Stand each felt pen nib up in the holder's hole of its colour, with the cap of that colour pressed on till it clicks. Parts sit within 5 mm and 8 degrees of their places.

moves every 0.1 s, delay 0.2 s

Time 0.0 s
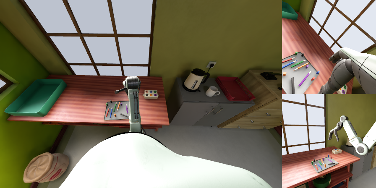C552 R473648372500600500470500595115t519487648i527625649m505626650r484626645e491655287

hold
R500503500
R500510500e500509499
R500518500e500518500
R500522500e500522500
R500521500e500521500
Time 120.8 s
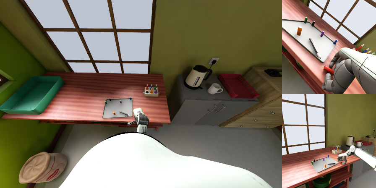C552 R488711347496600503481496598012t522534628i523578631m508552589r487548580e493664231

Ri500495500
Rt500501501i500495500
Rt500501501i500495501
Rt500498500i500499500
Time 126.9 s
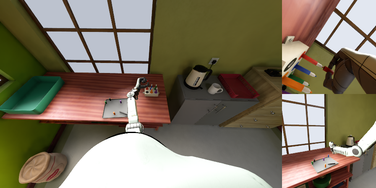C552 R519672429593499538462489592003t523539628i525569631m508553578r487551569e488650297

R500509500
R500509500
R500509500
R500507500
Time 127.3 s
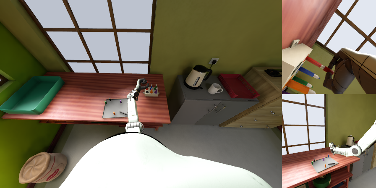C552 R519676429593499538462489592003t523539628i525569631m508553578r487551569e488649298

R500506499
R500504499
R500503500
hold
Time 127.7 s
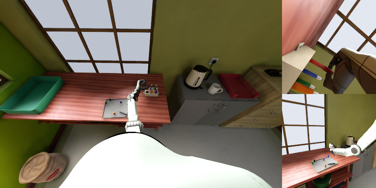C552 R519679429593499538462489592003t522539628i525569631m508553578r487551569e488648299

hold
R500502500
hold
Ri500497498
R500501500t501501500i500499500
Rt500499500i500501500
hold
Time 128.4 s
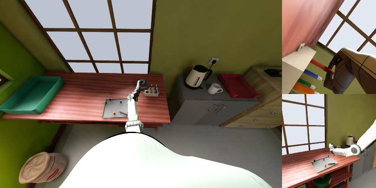C552 R519679430593500538462489592003t522539628i524570631m508553578r487551569e488648299

Rt500499500i500501500
Rt500499500i500501500
Rt500496500i500503499
Rt500493500i499508499m500499503r500499503
R500499500t501495500m500499507r500499506
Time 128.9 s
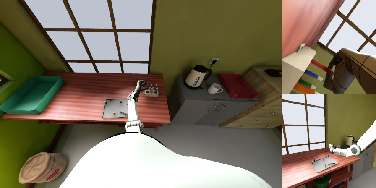C552 R519679429593500538462489592006t521538628i524572631m508553578r487551569e488648299

Rt501499500m500499508r500499507
R498499499500501500500m500500507r500499506
R490497496500501501500r500499504
R481494491500501503500m500500503r500499503
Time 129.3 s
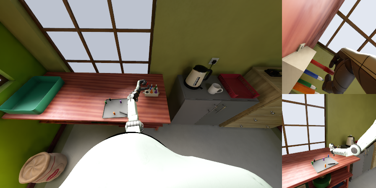C552 R519679429593499538462489592014t522533628i523579630m508552586r487549576e487648299

R476493484500502508500
R475492478500504514500m500500501
R476495474499505517500
R476499473499505517500
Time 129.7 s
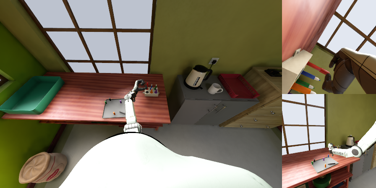C552 R510677424593508535466486593013t522533628i523579630m508552589r487548579e484652292

R477501473499505517500
R478502473499505518500t500501500i500499500
R479503473499506518500
R480504473499506518500t500503499i500497499m500500498r500500498
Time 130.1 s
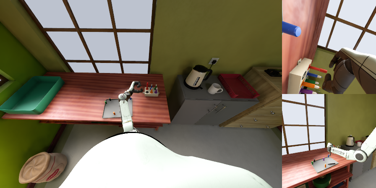C552 R500678412590534529477480595013t522533628i523579630m508552589r487548579e482656283

R481505473499506518500t500502500i500498500m500501500r500500501
R481505472499506518500t500501500r500501500
R481506472499506518500t500499501i500500501m500500501r500500501
R483507472499506518500i500499500
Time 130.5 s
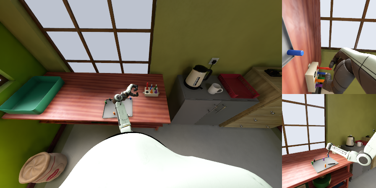C552 R489681398577560521492476597010t523536628i523577630m508553589r487548580e482659276

R483507472499506518500t500500501i499500500
R483508472499506518500t500501500i500501500
R484508472499506518500i500501500
R485509472499506518500
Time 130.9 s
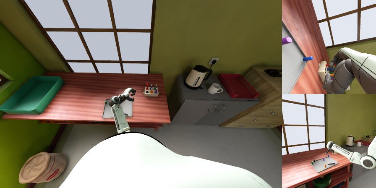C552 R480685385559580515506477597011t522535629i523577631m508552589r487548580e483661269

R485510472499506518500
R485511472499506518500
R485512472498505518500
R485514472498505518500
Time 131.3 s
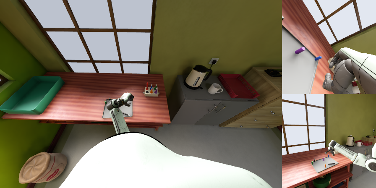C552 R473689374539591511518481596010t523536629i523578631m508552589r487548580e486663261

R486515473499505518500
R487516474499505518500
R489515478499505516500
R492514484499504512500
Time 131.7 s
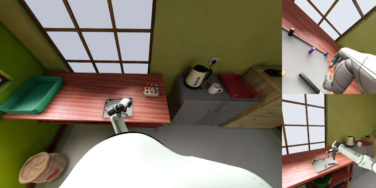C552 R465696361513599508529489595010t523536629i523578631m508552589r487548580e491664251

R496512491499502508500
R499508496499501505500
R500504499500501503500
R500502500
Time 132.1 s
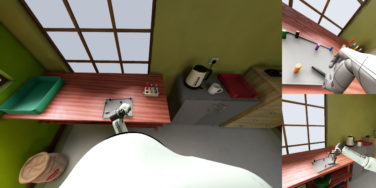C552 R461702355497600507535495593010t523536629i523578631m508552589r487548580e494665246

hold
hold
hold
R500506500
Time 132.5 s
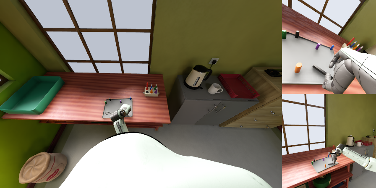C552 R461703355495600507536495593010t523536629i523578631m508552589r487548580e494665245

R501512500500499500500
R501513500
R501511502500499500500
R502507505500496500500
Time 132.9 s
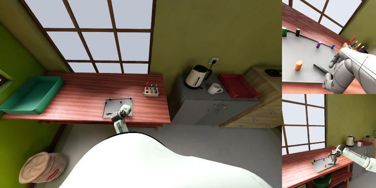C552 R461707355495600507535496594010t523536629i523578631m508552589r487548580e494665244

R502503508500492500500
R501501509500489500500
R501500510500488501500
R501500510500488501500
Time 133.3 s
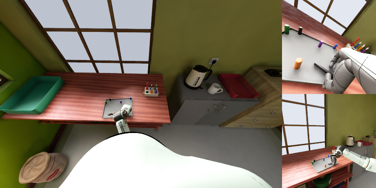C552 R462709358495600506525496597010t523536629i523578631m508552589r487548580e494665245

R501501510500488500500
R500502509501488500500
R500502509501488500500
R500502508500489500500
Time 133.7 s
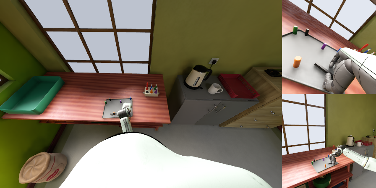C552 R462709362493600504506496600010t523536629i523578631m508552589r487548580e493665247

R500500507500492500500
R499499504500495501500
R500499500
R503498497500501500500
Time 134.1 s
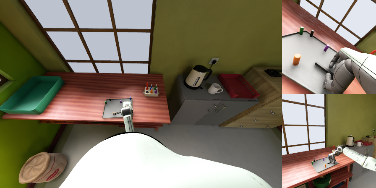C552 R462710365492600503493496600010t523536629i523578631m508552589r487548580e493664250

R506495496500503500500
R509494498500504500500
R511494500500504500500
R509497500500503500500
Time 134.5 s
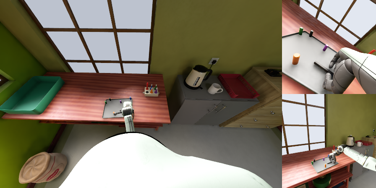C552 R465707364492600504497496600010t523536629i523578631m508552589r487548580e493664249

R506499500500503499500
hold
R501500500500500500500
R500500500
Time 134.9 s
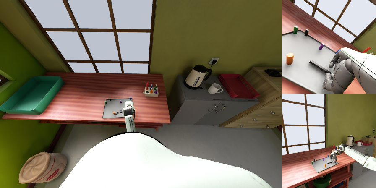C552 R467707364493600504500496600010t523536629i523578631m508552589r487548580e494664248

hold
hold
R502504500500502500500
R503508500500504500500
R502508499500503500500
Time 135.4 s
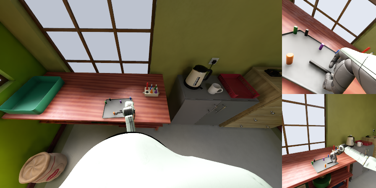C552 R467708364493600504501496600010t523536629i523578631m508552589r487548580e494664248

R501506500
hold
hold
Rt499501500i500498500
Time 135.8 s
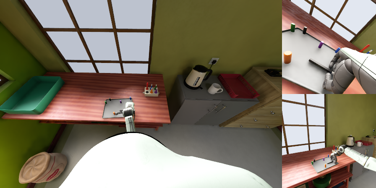C552 R468710364493600504504496600010t523536628i523578631m508552589r487548580e494665248

Rt500504500i501495500
hold
Ri501495500
Ri500495500
Ri500495500
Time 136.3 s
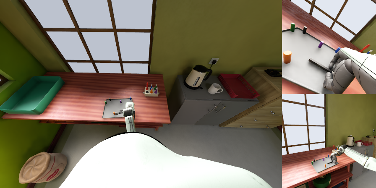C552 R468710364493600504504496600004t523539628i524573631m508552589r487548580e494665248

Rt499501500i500495500
Rt500499500i500499499
Rt500502499i500498498m500500498r500500498
Rm500500496r500500496
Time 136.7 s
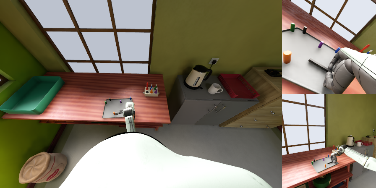C552 R468710364493600504504496600002t522540628i524568631m508552589r487548580e494664248

Rt500504499i500497499
Rm500500496r500500496
Rm500500496r500500497
Ri501496499m500500496r500500497
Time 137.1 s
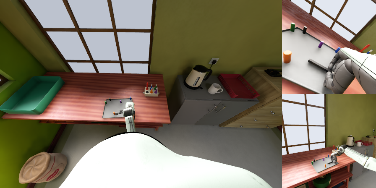C552 R468710364493600504504496600001t522541628i524568630m508552585r487548575e494665248

Rm500500496r500501497
Rm500500496r500501497
R499498500
R499495500t501503499m500501498r500501498
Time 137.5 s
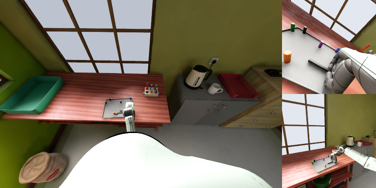C552 R468710364493600504504496600001t522541628i525568631m508552580r487549572e494664248

R499492500
R499491500t501504499i500497499r500501499
R499491500
R500491500
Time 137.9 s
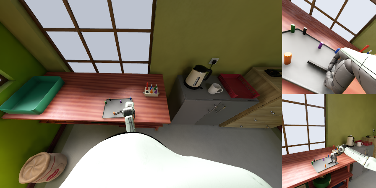C552 R468707364493600504504496600000t523541628i525567631m508553578r487550569e494664248

R500493500i501496498
R500496500
hold
hold
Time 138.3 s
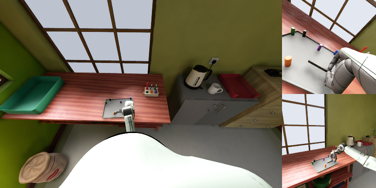C552 R468704364493600504504496600000t523542628i525567631m508553578r487551569e494664248

hold
R500494500500500499500
R500488500501500498500
R500482502502499495500
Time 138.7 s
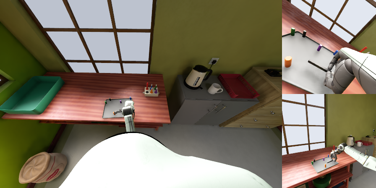C552 R468703364494600504504496600000t523542628i525567631m508553578r487551569e493664248

R501479504502497491500
R505475510503495487500
R510473516503494483500
R513475521504494482500
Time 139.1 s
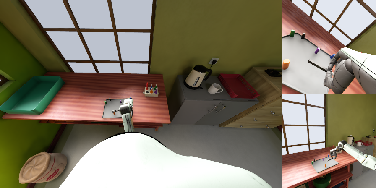C552 R470692367510599509497491600000t523542628i525567631m508553578r487551569e492664252

R515479523504494482500
R517482524504494482500
R518483525504494482500
R519486525504494482500
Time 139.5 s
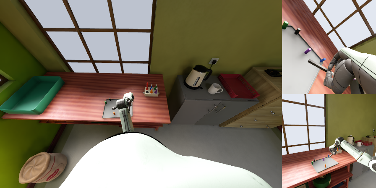C552 R477684376532593516487488598000t523542628i525567631m508553578r487551569e490663261

R519488526504494483500
R520489526505493483500
R521491526505493482500
R522493526505494482500
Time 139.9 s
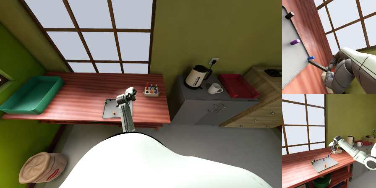C552 R487677388554581525474488596000t523542628i525567631m508553578r487551569e488662268

R522494526505494482500
R522496526505494482500
R524498526505494483500
R525500525504493483500
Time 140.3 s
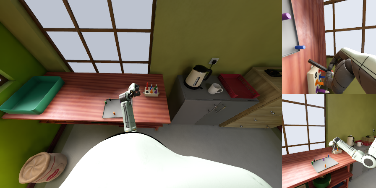C552 R498674401571561535462491592000t523542628i525567631m508553578r487551569e488660272

R525502524504493482500
R526504524505493482500
R526507523505493483500
R522508518504495486500
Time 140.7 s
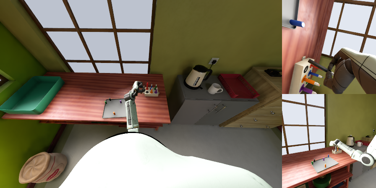C552 R509673412581537545452498588000t523542628i525567631m508553578r487551569e490659276

R517508512503496490500
R511506507502497494500
R506504504501498496500
R503502502501499498500
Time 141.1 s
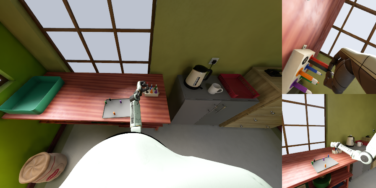C552 R517675419583522552446503584000t523542628i525567631m508553578r487551569e492659278

R502501500
hold
hold
hold
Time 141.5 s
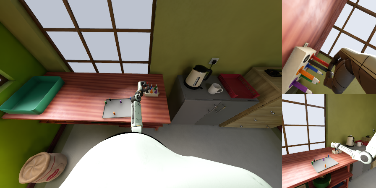C552 R518676419583520553446503584000t523542628i525567631m508553578r487551569e493659278

R499504500
R499507500499499501500
R500506501
R500504501
R500502502
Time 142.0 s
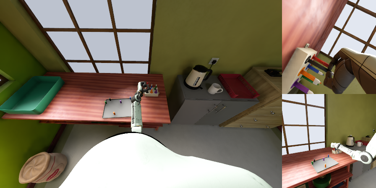C552 R518678419582521553445503584000t523542628i525567631m508553578r487551569e493659278

R501501503
R501501502501500500500
R501501501502500499500
R500501500502500499500
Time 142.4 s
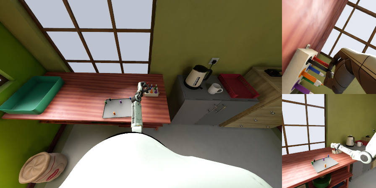C552 R519679420582521553445503583000t523542628i525567631m508553578r487551569e493658279

R499501499502500499500
R499502497503500499500
R499502497503500499500
hold
